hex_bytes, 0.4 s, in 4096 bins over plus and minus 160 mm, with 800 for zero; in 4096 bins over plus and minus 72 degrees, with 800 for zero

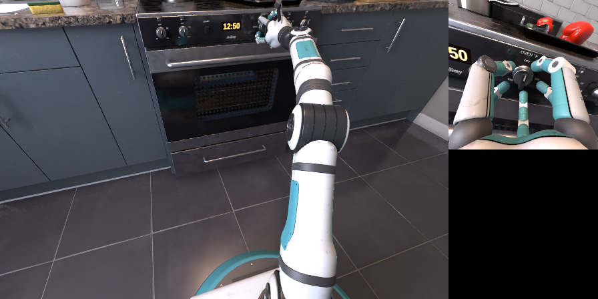R 179 165 962, -28 1 96, 76 61 22, 55, tips 0 -36 147, 34 -11 146, 20 28 146, -21 29 146, -34 -11 146. Base. Head -16 41. Camera 1018, 0 66 75, 100 0 0

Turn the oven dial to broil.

7FB7FE85C800800800A9180081D7FF7EF8027FF7FD7F07FF8027E7808800800800800800800800800
